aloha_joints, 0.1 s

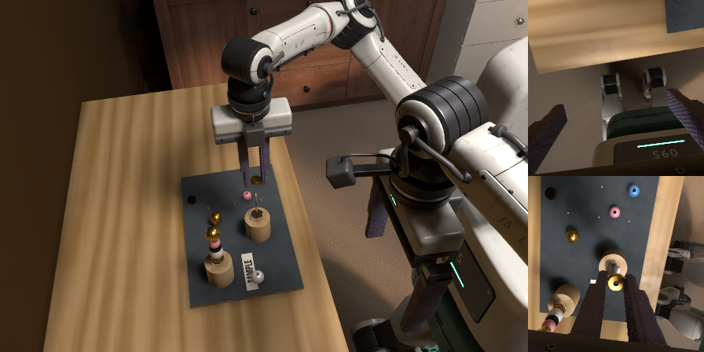R joints 140 39 -115 89 -53 101 -45, 435 -228 167, 0 0 -100, -100 0 0, 21. L joints 157 20 -104 86 151 -106 66, 295 75 279, 0 0 -100, 0 -100 0, 128. Torso joints 204. Base. Camera 490 364 807, -8 -68 -73, -99 16 -4
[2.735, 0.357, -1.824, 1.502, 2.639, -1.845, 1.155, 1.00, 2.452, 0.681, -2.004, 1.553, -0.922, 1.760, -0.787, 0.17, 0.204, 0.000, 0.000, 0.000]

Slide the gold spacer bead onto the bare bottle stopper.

[2.735, 0.356, -1.823, 1.500, 2.640, -1.846, 1.155, 1.00, 2.441, 0.658, -2.002, 1.549, -0.917, 1.742, -0.773, 0.07, 0.204, 0.000, 0.000, 0.000]
